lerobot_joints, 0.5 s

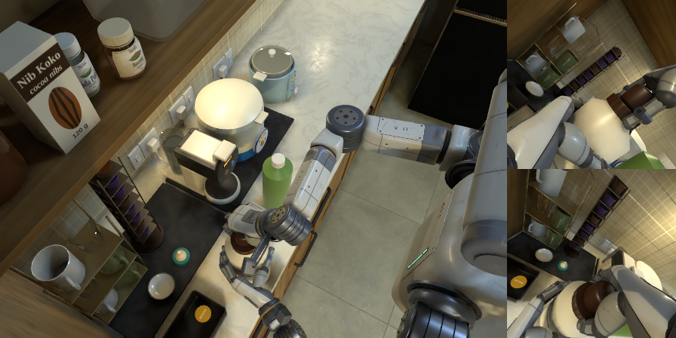R joints 83 -3 -89 91 48 -98 99, 432 112 261, -1 0 -100, 99 -14 -1, 60, tips 14 10 124, 21 85 126, 3 85 125, -13 77 121, -27 81 110. L joints -7 45 -37 100 57 25 67, 429 110 188, 46 -89 2, -89 -46 0, 96, tips 16 11 123, 21 -106 123, 4 -104 126, -13 -103 122, -28 -104 103. Torso joints 751. Camera 237 386 1087, 28 -46 -84, -87 -49 -2
{"right_j1.pos": 83.4, "right_j2.pos": -3.5, "right_j3.pos": -89.0, "right_j4.pos": 90.5, "right_j5.pos": 47.6, "right_j6.pos": -98.3, "right_j7.pos": 98.7, "right_grip.pos": 62, "right_thumb_x.pos": 14.1, "right_thumb_y.pos": 10.4, "right_thumb_z.pos": 124.4, "right_index_x.pos": 21.4, "right_index_y.pos": 85.3, "right_index_z.pos": 125.5, "right_middle_x.pos": 3.4, "right_middle_y.pos": 85.3, "right_middle_z.pos": 125.3, "right_ring_x.pos": -12.6, "right_ring_y.pos": 77.2, "right_ring_z.pos": 121.2, "right_little_x.pos": -27.3, "right_little_y.pos": 81.2, "right_little_z.pos": 109.6, "left_j1.pos": -6.5, "left_j2.pos": 44.7, "left_j3.pos": -37.2, "left_j4.pos": 100.4, "left_j5.pos": 57.1, "left_j6.pos": 25.4, "left_j7.pos": 67.1, "left_grip.pos": 100, "left_thumb_x.pos": 16.2, "left_thumb_y.pos": 11.1, "left_thumb_z.pos": 123.4, "left_index_x.pos": 20.5, "left_index_y.pos": -105.6, "left_index_z.pos": 123.0, "left_middle_x.pos": 3.6, "left_middle_y.pos": -104.4, "left_middle_z.pos": 126.0, "left_ring_x.pos": -12.8, "left_ring_y.pos": -103.5, "left_ring_z.pos": 122.0, "left_little_x.pos": -27.6, "left_little_y.pos": -103.5, "left_little_z.pos": 102.6, "t1.pos": 750.9}

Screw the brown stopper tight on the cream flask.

{"right_j1.pos": 83.3, "right_j2.pos": -4.2, "right_j3.pos": -89.0, "right_j4.pos": 89.6, "right_j5.pos": 47.5, "right_j6.pos": -99.0, "right_j7.pos": 99.7, "right_grip.pos": 92, "right_thumb_x.pos": 15.1, "right_thumb_y.pos": -5.0, "right_thumb_z.pos": 123.9, "right_index_x.pos": 21.5, "right_index_y.pos": 98.8, "right_index_z.pos": 125.6, "right_middle_x.pos": 3.4, "right_middle_y.pos": 100.1, "right_middle_z.pos": 125.3, "right_ring_x.pos": -12.3, "right_ring_y.pos": 94.5, "right_ring_z.pos": 121.5, "right_little_x.pos": -27.4, "right_little_y.pos": 94.4, "right_little_z.pos": 107.6, "left_j1.pos": -7.9, "left_j2.pos": 43.0, "left_j3.pos": -35.4, "left_j4.pos": 100.9, "left_j5.pos": 58.2, "left_j6.pos": 24.5, "left_j7.pos": 64.4, "left_grip.pos": 89, "left_thumb_x.pos": 13.4, "left_thumb_y.pos": -24.9, "left_thumb_z.pos": 127.4, "left_index_x.pos": 20.2, "left_index_y.pos": -86.6, "left_index_z.pos": 126.7, "left_middle_x.pos": 3.8, "left_middle_y.pos": -87.3, "left_middle_z.pos": 126.3, "left_ring_x.pos": -12.4, "left_ring_y.pos": -92.3, "left_ring_z.pos": 123.5, "left_little_x.pos": -27.6, "left_little_y.pos": -103.7, "left_little_z.pos": 103.1, "t1.pos": 750.9}
